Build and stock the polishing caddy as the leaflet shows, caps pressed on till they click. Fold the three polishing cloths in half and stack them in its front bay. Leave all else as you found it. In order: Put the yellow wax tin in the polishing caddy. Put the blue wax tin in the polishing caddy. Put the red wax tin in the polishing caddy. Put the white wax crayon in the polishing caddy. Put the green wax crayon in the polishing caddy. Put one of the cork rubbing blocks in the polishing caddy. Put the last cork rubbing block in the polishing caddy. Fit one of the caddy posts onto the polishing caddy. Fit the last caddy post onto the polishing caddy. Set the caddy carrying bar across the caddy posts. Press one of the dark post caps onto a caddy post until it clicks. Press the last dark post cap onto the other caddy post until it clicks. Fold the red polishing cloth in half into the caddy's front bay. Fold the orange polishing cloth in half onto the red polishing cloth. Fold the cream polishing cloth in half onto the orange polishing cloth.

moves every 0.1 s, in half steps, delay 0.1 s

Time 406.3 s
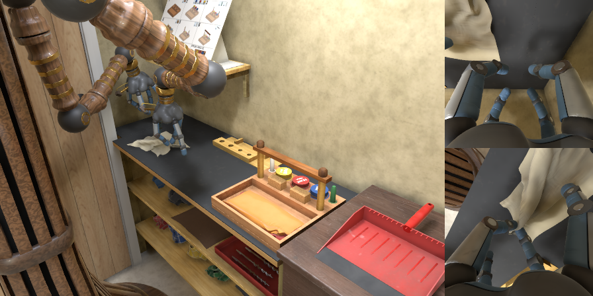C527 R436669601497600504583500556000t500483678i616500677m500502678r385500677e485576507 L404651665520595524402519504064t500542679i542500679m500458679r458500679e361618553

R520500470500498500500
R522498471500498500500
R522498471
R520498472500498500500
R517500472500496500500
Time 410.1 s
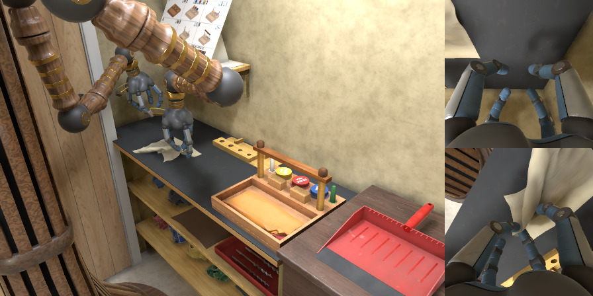C527 R447669588497600503581501559000t500491678i562500686m500511681r439500686e495578494 L404651665520595524402519504064t500542679i542500679m500458679r458500679e361618553

Ri492500499m500494497r509500499
Ri494500499r509500498
Ri496500499r509500498
Rt500506496i497500499r509500498
Ri497500499r509500498 Lt500502501i503500501m500498501r497500501
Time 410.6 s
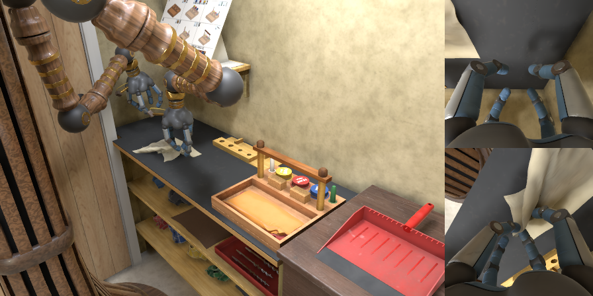C527 R447669588497600503581501559000t500492677i551500684m500511680r452500684e495578494 L404651665520595524402519504064t500542679i542500679m500458679r458500679e361618553

Ri497500499r509500498 Lt500515504i521500505m500485504r479500505
Rt500506496i498500499r509500497 Lt500536506i555500504m500461506r445500503
Ri498500499r508500497 Lt500556501i584500488m500448501r416500488
Ri498500499 Lt500551496i574499481m500448496r426500481
Rt500506497i498500499 Lm500465494r454500481
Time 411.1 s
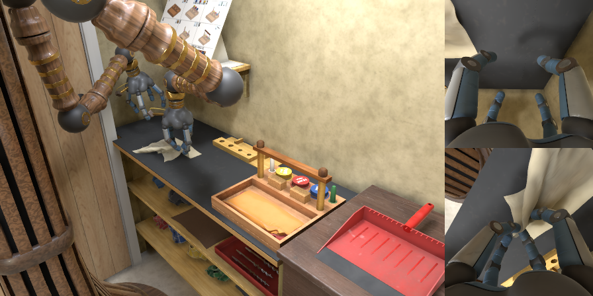C527 R447669588497600503581501559000t500492676i548500682m500511681r465500680e495578494 L404651665520595524402519504132t500577685i591501684m500425685r409500684e361618553

Rt500503499i498500499 Lt500514496i519500488r483500490
Rt500502500i498500499m500494496 Lt500505498i514500489r487500489
Rt500501500i498500499m500494496 Lr490500491
Ri498500499 Lr491500493
Ri498500499m500492496 Lt500496500m500501500
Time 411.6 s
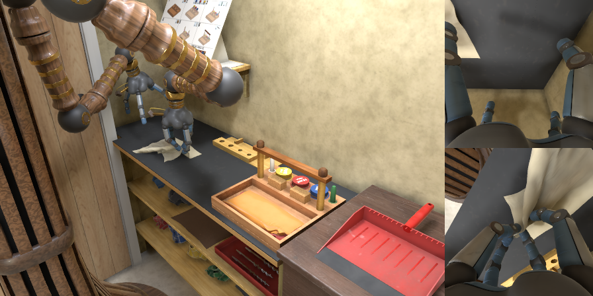C527 R447669588497600503581501559000t500494677i545500681m500513681r467500679e495578494 L404651665520595524402519504195t500610679i643500660m500391679r358500661e361618553

Ri498500498 L501498496t500489501m500507500
L501498493500498500500t500487500m500512500
R499498499503498500500 L501498490499496501500t500490500m500511500
L502498489497496500500t500494499m500510499
R500498497500500500500 L505500486497494500500t500495500m500510500
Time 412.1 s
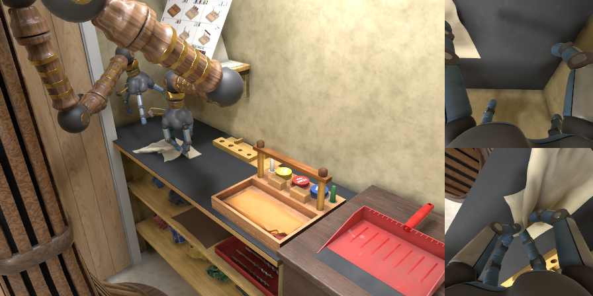C527 R447669588497600503580500559000t500493677i542500679m500513681r467500679e496578494 L404651664519595524402519503176t500597679i645500658m500402679r354500657e360618553

L505502483496492502500t500495500m500511500
L505502483496494502500t500494500m500511500
L505500483496494502500t500493500m500511500
L504500481496492502500t500492500m500511500
L504502481496492502500t500492500m500511500
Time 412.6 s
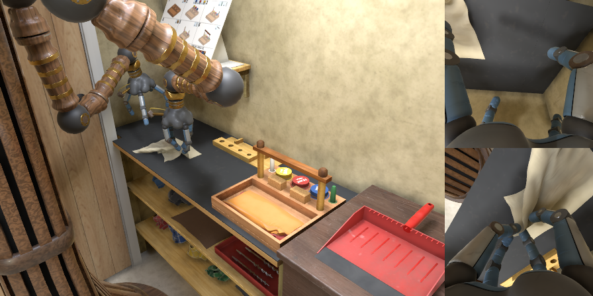C527 R447669588497600503580500559000t500493677i542500679m500513681r467500679e495578494 L406652660516596521402518496151t500588679i645500658m500417679r354500657e361619552

L504502481496494502500t500493500m500511500
L506502481496494502500t500493500m500512500
L506502481496492502500t500492500m500512500
L505502480496492502500t500492500m500512500
L505502480497494500500t500492500m500512500
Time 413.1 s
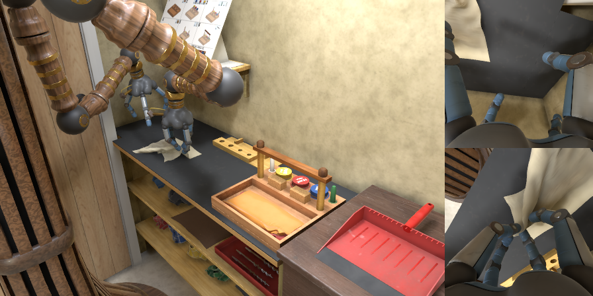C527 R447669588497600503580500559000t500493677i543500679m500513681r467500679e495578494 L407653656513597519402516488123t500576679i645500658m500434679r354500657e360619551

L504502481497494500500t500489500m500512500
L504504481496492502500t500488500m500513500
L502504480496492502500t500488500m500513500
L503504479496494502500t500488500m500513500
L503504479496494502500t500488500m500513500
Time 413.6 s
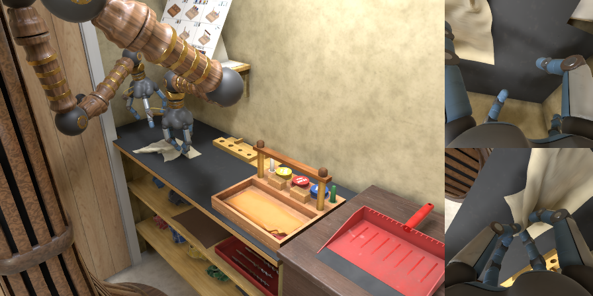C527 R447669588497600503580500559000t500493677i543500679m500513681r467500679e495578494 L408655651511598516403514480089t500560679i645500658m500452679r354500657e360619549

L503504479496492502500t500488500m500512500
L505504480496492502500t500488500m500506500
L504504481496494502500t500488500m500505499
L502504480496494502500t500488500
L503504479496494502500t500499499m500505498
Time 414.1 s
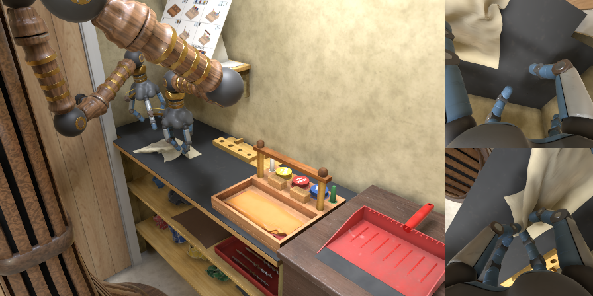C527 R447669588497600503580500559000t500493677i543500679m500513681r467500679e495578494 L409656646509599513404512474056t500541679i645500658m500466679r354500657e359619547

L503504479496492502500t500495497i496500503m500512495r503500502
L503504479494492500500t500496500i501500500m500500501r501500500
L505506477494494500500t500493499i499500501m500505498r502500501
L505506477496494502500t500490497i495500504m500511495r505500504
L502506477496492502500t500500501i501500499m500496501r498500499
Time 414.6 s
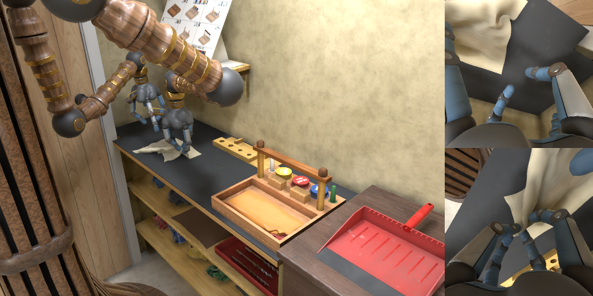C527 R447669588497600503580500559000t500493677i543500679m500513681r467500679e495578494 L410658640507599509406510467041t500532678i645500658m500472678r356500659e358620546

L502506477496492502500t500502502
L502508477497494500500
L502508477497494500500
L502506477496492502500
L502506477496492502500
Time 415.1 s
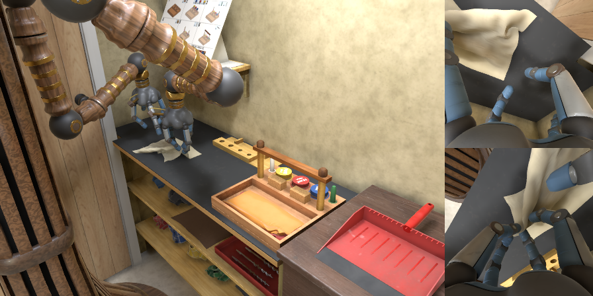C527 R447669588497600503580500559000t500493677i543500679m500513681r467500679e495578494 L411661635506600506409507460043t500531679i645500658m500469678r354500658e357620543

L501508476496494502500
L501510476496494502500
L502510477496492502500
L502508477496492502500
L501508476496494502500
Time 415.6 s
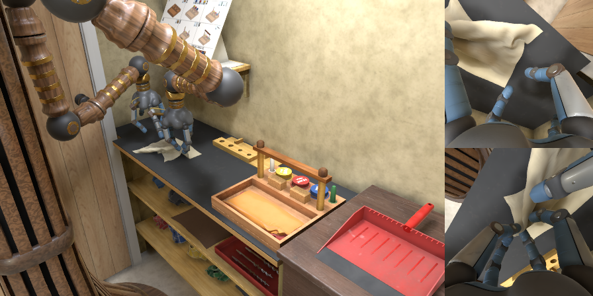C527 R447669588497600503580500559000t500493677i543500679m500513681r467500679e495578494 L411664629503600502412504453043t500531679i645500658m500468678r354500658e355620541

L501508476497494500500
L501510476497494500500
L499508477496494502500
L501508482496494502500
L501506484497496500500
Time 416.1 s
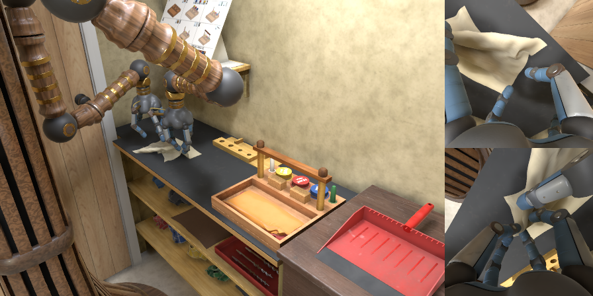C527 R447669588497600503580500559000t500493677i543500679m500513681r467500679e495578494 L411667623502600499415501448044t500531679i645500658m500468678r354500658e353620539

L502504486497496500500
L501502490
L500500492
L500502494
L500502497
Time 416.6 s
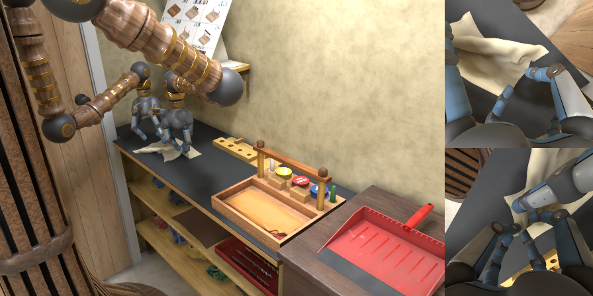C527 R447669588497600503580500559000t500493677i543500679m500513681r467500679e495578494 L411668620502600497416500445044t500531679i645500658m500468678r354500658e352620538

L500504497
L498508496
L498510496
L500508497
L500508497
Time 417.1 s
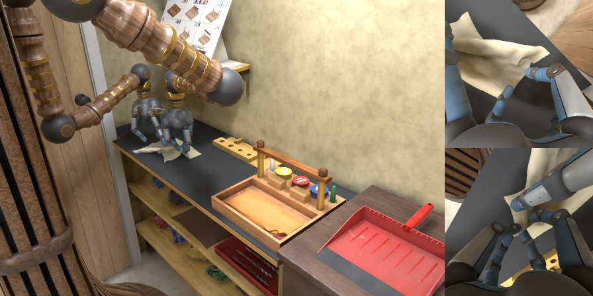C527 R447669588497600503580500559000t500493677i543500679m500513681r467500679e495578494 L411670620502600497416500445044t500531679i645500658m500468678r354500658e352620537

L500506497
L499502499
L499500499
L500500497
hold
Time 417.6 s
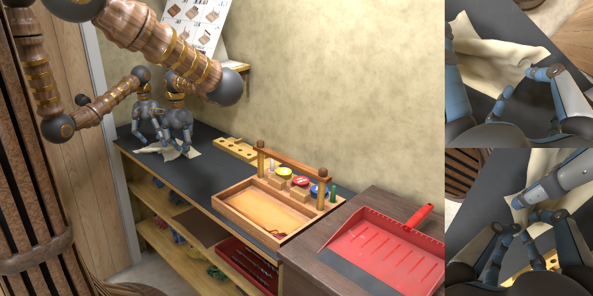C527 R447669588497600503580500559000t500493677i543500679m500513681r467500679e495578494 L411672620502600497416500445044t500531679i645500658m500468678r354500658e352620537

hold
L500500497500498500500
L500502497
L500504497500498500500
L500506497500496500500
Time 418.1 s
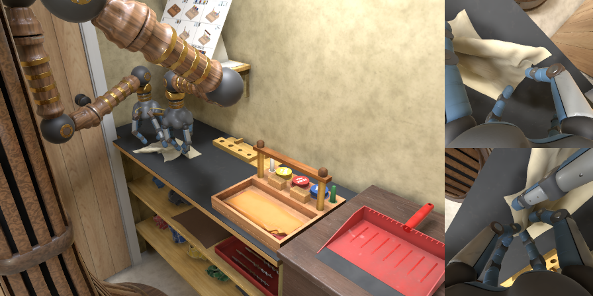C527 R447669588497600503580500559000t500493677i543500679m500513681r467500679e495578494 L411673620502600497417500444044t500531679i645500658m500468678r354500658e352620537

L500508497500496500500
L500510497500496500500
L500510497501494499500
L500510497
L500508497500496500500
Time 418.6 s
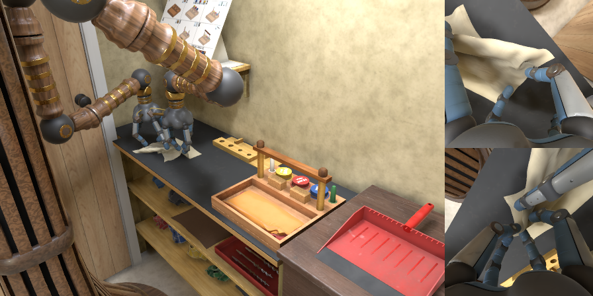C527 R447669588497600503580500559000t500493677i543500679m500513681r467500679e495578494 L411676620502600497420500440044t500531679i645500658m500468678r354500658e351620536

L500506497501496501500
L500504497501496501500
L500504497
L500502497
L500502497500498500500
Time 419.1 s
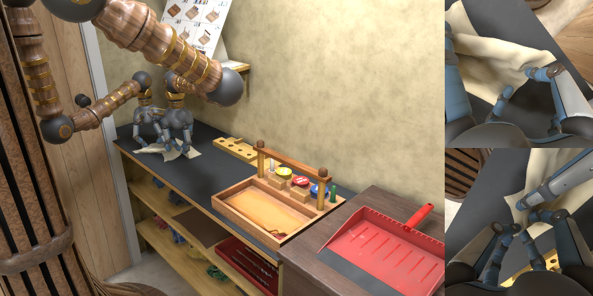C527 R447669588497600503580500559000t500493677i542500679m500513681r467500679e495578494 L411678619502600497421500438044t500531679i645500658m500468678r354500658e351620536

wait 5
L500500497
L500502497t500501500
L500502497
hold
hold
L500502497m500500501
Lt500501501
Lm500499501
hold
hold
Lt500497500m500503500
Lt500495500m500505500
L500502497
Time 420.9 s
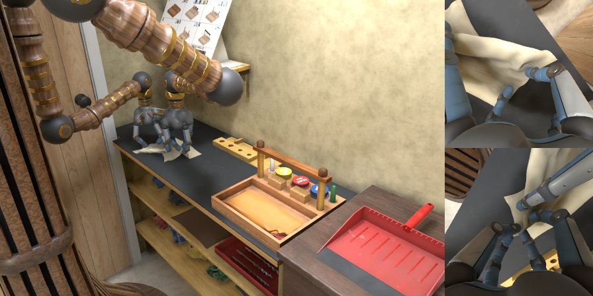C527 R447669588497600503580500559000t500493677i542500679m500513681r467500679e495578494 L412678619502600497422500438043t500532679i645500658m500469679r354500658e351620536

L500502497t500500499m500506500
Lm500506500
Lt500495498i499500501m500507497r501500501
L497502494500500500500t500488496i495500504m500514493r504500503
Lt500484493i492500506m500520488r508500507
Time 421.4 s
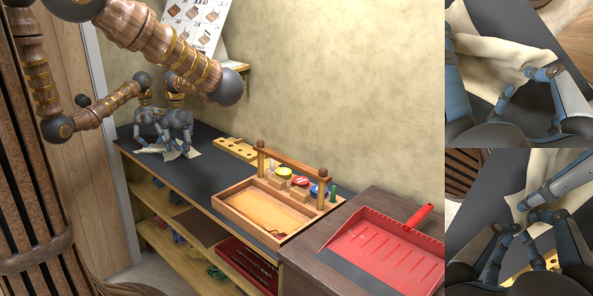C527 R447669588497600503580500559000t500493677i542500679m500513681r467500679e495578494 L412678620502600498422500438037t500529678i645500658m500473680r354500658e351620536

Lt500488495i492500506m500516491r508500507
L499500499i492500506m500509495r508500506
Li492500506m500503499r508500506
L500496497t500508507i509500493m500488510r491500492
Lt500507507m500488510
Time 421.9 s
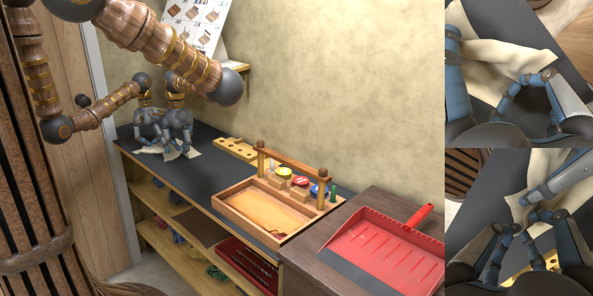C527 R447669588497600503580500559000t500493677i542500679m500513681r467500679e495578494 L411679619502600497422500438001t500513672i635500666m500493669r365500667e351620536

Lt500502505m500491508
Lt500493501m500500502r496500496
Lt500491501m500503501
Lt500495500m500504500
Lt500498499m500505500
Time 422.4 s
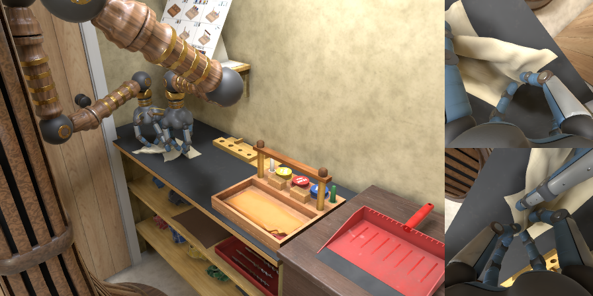C527 R447669588497600503580500559000t500493677i542500679m500513681r467500679e495578494 L411678619502600497422500438012t500515680i646500658m500483679r355500658e351620536

Lm500505500
Lm500505500
Lm500506500
Lm500506500
hold
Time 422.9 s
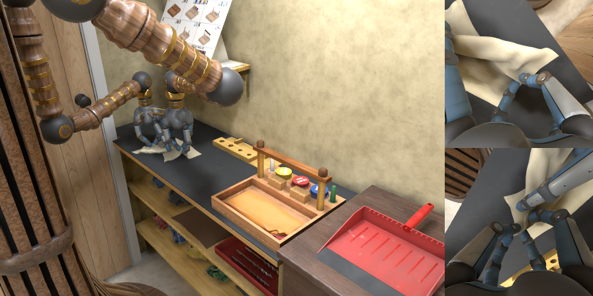C527 R447669588497600503580500559000t500493677i542500679m500513681r467500679e495578494 L412678620502600498422500438004t500513679i646500657m500489680r354500657e351620536

Lt500493497i497500502m500510494r502500502
Lt500487494i493500506m500518488r505500504
Lt500484491i492500506m500522484r508500506
Li492500506r508500506
Li492500506r508500506
